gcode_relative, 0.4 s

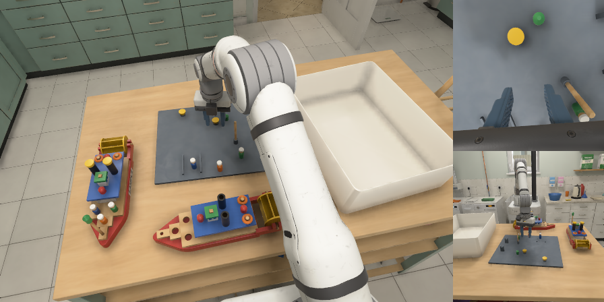R 713 102 97, 2 -1 -100, -28 -96 0, 41. Base. Camera 49 156 796, 60 -8 -79, -18 -98 -5

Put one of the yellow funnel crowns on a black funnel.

G91 G1 X61.5 Y-6.2 Z-27.8 A0.3 B1.5 C2.2 S40.9
